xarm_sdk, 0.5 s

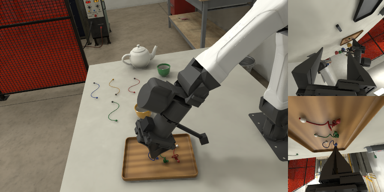R 438 -236 38, 59 9 -81, -18 98 -2, 0. L 220 37 108, 33 -71 -63, 81 -13 57, 75. Camera 433 119 510, 3 -81 -59, -99 4 -11
right.set_servo_cartesian([438.5, -236.0, 37.5, -178.6, 36.3, -168.6])
right.set_gripper_position(0)
left.set_servo_cartesian([219.8, 37.0, 107.7, 137.6, 31.9, 54.8])
left.set_gripper_position(850)

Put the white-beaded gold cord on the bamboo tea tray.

right.set_servo_cartesian([438.4, -225.6, 25.2, -178.6, 36.1, -166.8])
right.set_gripper_position(193)
left.set_servo_cartesian([219.9, 37.0, 107.8, 137.6, 31.9, 54.8])
